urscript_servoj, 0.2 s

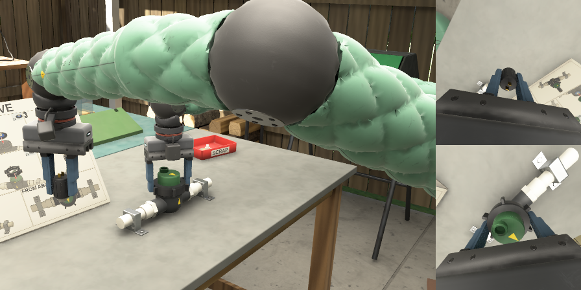R joints 99 -3 -96 73 -80 86 -74, 779 298 70, 0 0 -100, -51 -86 0, 80. L joints -31 121 24 92 116 -79 136, 749 615 167, 0 0 -100, 85 52 0, 30. Torso joints 530. Camera 37 1082 511, 58 -76 -30, -79 -61 3
servoj([1.7270, -0.0489, -1.6720, 1.2698, -1.3965, 1.5090, -1.2949]) # right
rq_move(69) # right
servoj([-0.5451, 2.1147, 0.4257, 1.6039, 2.0240, -1.3777, 2.3694]) # left
rq_move(186) # left
set_torso([0.530])

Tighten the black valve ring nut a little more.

servoj([1.7281, -0.0481, -1.6725, 1.2724, -1.3980, 1.5057, -1.2800]) # right
rq_move(101) # right
servoj([-0.5443, 2.1144, 0.4255, 1.6043, 2.0238, -1.3781, 2.3695]) # left
rq_move(218) # left
